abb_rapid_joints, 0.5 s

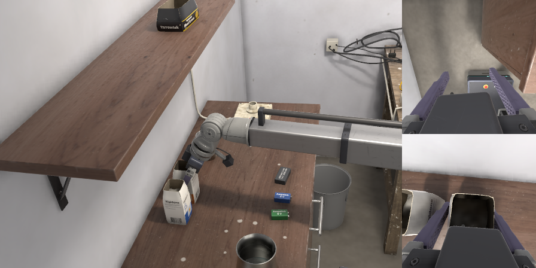R joints 7 193 203 4 -61 -7, 958 -262 891, 49 0 -87, 0 -100 0, 72. L joints 5 94 106 0 -90 0, 648 222 861, 0 0 -100, 8 -100 0, 80. Torso joints 610. Camera 553 648 1702, 28 -79 -54, -96 -27 -12
T_ROB_R: MoveAbsJ [6.6,192.7,203.3,3.6,-60.9,-7.5], vmax, fine, tool0;
T_ROB_R: g_MoveTo 72.4;
T_ROB_L: MoveAbsJ [5.0,94.2,106.4,0.0,-90.2,-0.2], vmax, fine, tool0;
T_ROB_L: g_MoveTo 80.0;
Set_torso [610.2];

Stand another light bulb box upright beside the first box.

T_ROB_R: MoveAbsJ [7.0,169.6,180.1,3.8,-60.9,-8.0], vmax, fine, tool0;
T_ROB_R: g_MoveTo 80.0;
